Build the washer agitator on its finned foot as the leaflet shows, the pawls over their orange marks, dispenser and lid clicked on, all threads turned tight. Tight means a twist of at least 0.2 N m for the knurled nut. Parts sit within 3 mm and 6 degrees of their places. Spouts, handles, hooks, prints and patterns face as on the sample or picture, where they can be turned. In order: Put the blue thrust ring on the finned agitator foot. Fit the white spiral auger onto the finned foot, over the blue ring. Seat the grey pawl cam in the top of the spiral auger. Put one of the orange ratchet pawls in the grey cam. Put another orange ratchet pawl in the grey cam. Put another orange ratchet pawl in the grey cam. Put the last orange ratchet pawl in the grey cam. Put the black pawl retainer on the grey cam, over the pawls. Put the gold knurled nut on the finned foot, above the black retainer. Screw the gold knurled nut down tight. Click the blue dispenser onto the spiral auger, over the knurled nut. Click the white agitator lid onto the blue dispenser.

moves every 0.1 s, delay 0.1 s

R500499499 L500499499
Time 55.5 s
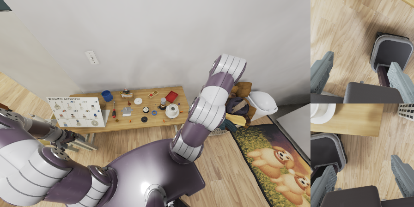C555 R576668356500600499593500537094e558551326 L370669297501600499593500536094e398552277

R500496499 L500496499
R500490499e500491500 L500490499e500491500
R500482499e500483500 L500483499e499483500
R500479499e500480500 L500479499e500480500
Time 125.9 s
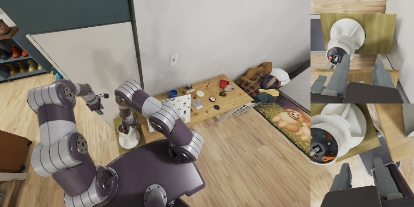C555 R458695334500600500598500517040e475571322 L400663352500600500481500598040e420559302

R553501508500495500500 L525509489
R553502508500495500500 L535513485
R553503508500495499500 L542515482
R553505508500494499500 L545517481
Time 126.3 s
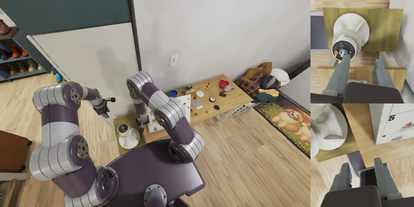C555 R481696338500600500597500525040e486570332 L414669346499600500481500598040e427558302

R552506508500495500500 L546518480
R551506508501495499500 L545518480500500499500
R551506508501495499500 L545518480
R552506508501495499500 L545518480
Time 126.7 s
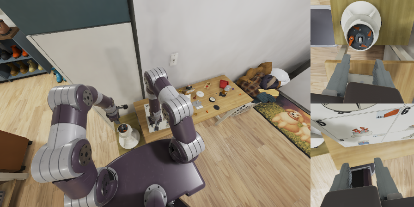C555 R503699341499600500594501533040e503572341 L434677337499600500481500598040e437559302

R552506507500495499500 L545517480
R552506508500495499500 L545517481
R552506508501495499500 L544517481
R552506508501495499500 L542517482
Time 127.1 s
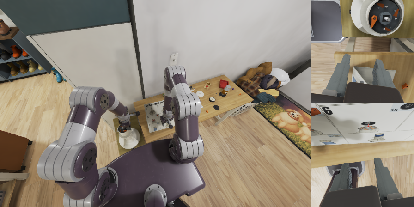C555 R526701345499600500591501540040e526575348 L453685328499600500481500598040e450562302

R551506507500495499500 L533513485
R551506507500495498500 L523509488
R549506508500495498500 L513505493
R546505508500495499500
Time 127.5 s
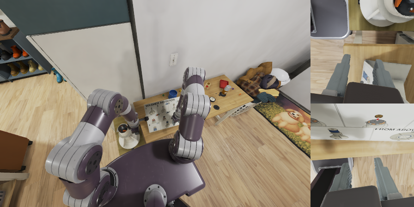C555 R548704348499600500588501547040e548578347 L463689323499600500481500598040e457565302

R537504506501496499500 L500500499500500499500
R527503503501497499500 L499499499
R515501502
hold
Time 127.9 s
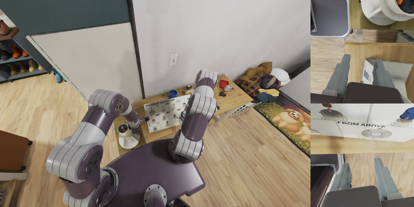C555 R560706350500600500586500552040e558580345 L463689323500600500481500598040e457565302

R500499500
hold
hold
hold
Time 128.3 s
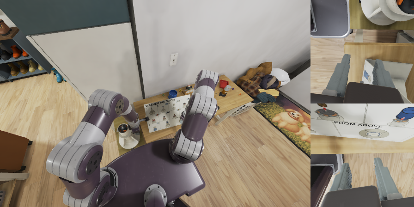C555 R560706350500600500586500552040e558580345 L464689323500600500481500598040e457565302

hold
R498499499 L498500498
hold
hold
hold
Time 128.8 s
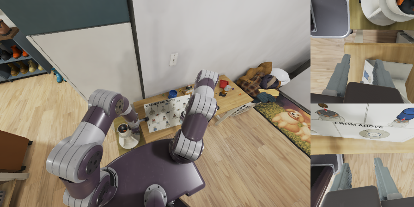C555 R560706350500600500586500552040e558580345 L463690323500600500481500598040e457566302

R500499498
B500498500
B500494500
B500489500
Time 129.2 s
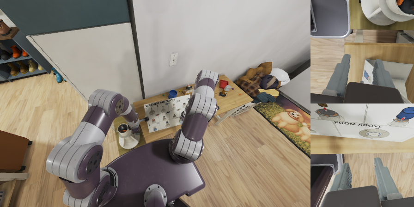C555 R560706350500600500586500552040e559580345 L464690323500600500481500598040e458566303

B499483500
B499477500
B499472500
B499467500
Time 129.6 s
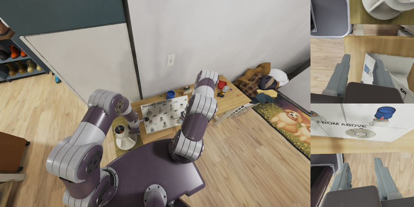C555 R560706350500600500586500552040e559580345 L464690323500600500481500598040e458566303

B499463500
B498459500
B498454500
B498450500
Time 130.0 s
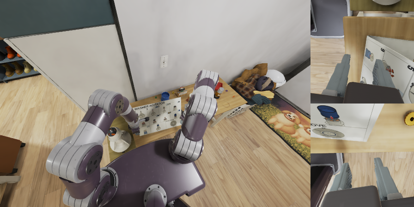C555 R561706350500600500586500552040e559580345 L464690323500600500481500598040e458566303

B498447500
B498444500
B498441500
B498439500
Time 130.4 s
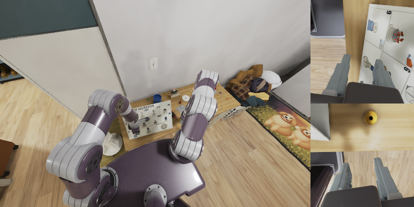C555 R560706350500600500586500552040e558580345 L463690323500600500481500598040e458566303

L500499499 B498437500
B498435500
B497434500
B497433500
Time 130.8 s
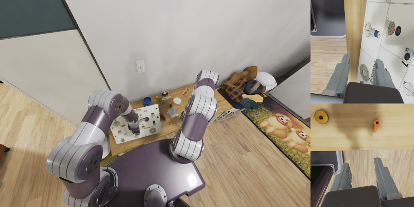C555 R560706350500600500586500552040e558580345 L463690323500600500481500598040e458566302

B498433500
B498433500
B498434501
B498436501
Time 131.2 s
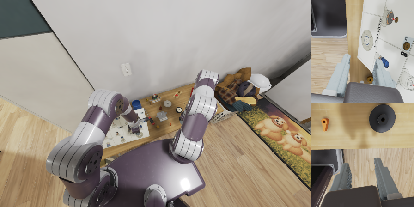C555 R560706350500600500586500552040e558580345 L463690323500600500481500598040e457566302

B497438500
B497439500
B498441500
B498444500
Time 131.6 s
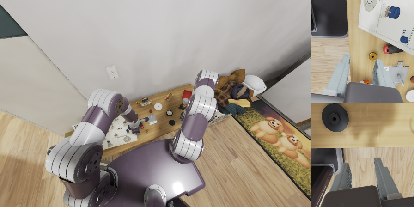C555 R560706350500600500586500552040e558580345 L463690323500600500481500598040e457565303

B498447500
B498451500
B498455500
B499460500
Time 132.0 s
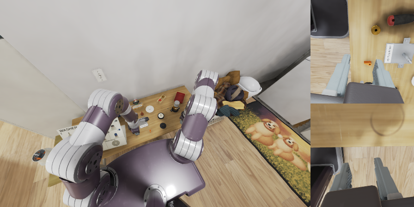C555 R559706350500600500586500552040e557580344 L463690323500600500481500598040e456565302

B499465500
B499469500
B499474500
B499479500
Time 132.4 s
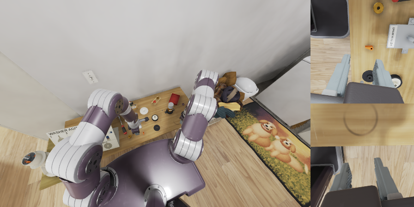C555 R560706350500600500586500552040e557580344 L463690323500600500481500598040e456565302

B499484500
B500489500
hold
hold
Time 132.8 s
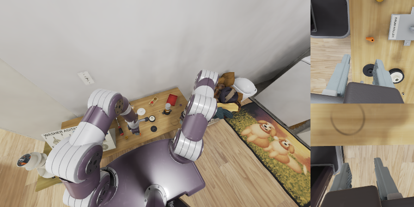C555 R559706350500600500586500552040e557580344 L462690323500600500481500598040e456565302

hold
hold
hold
hold
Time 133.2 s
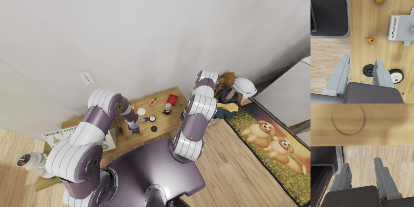C555 R560706350500600500586500552040e558580345 L463690323500600500481500598040e458566303

hold
hold
hold
L499506500
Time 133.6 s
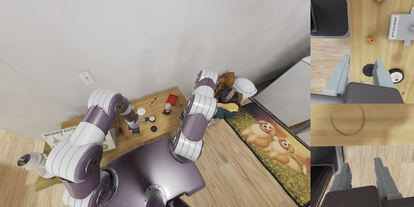C555 R560706350500600500586500552040e558580345 L463690323500600500481500598040e457566302

L500514502
L500523505
L499531507
L499537509
